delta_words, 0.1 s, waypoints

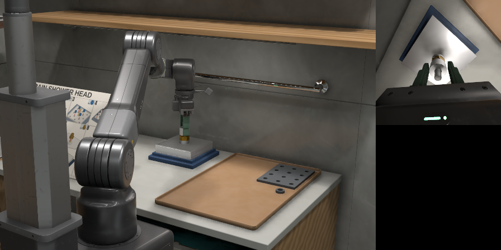R -7 574 1959, 0 100 0, 19 0 -98, 42. Base. Camera 677, 0 27 96, 100 -1 0

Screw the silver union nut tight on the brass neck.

R away 1 ccw 25 B500500500
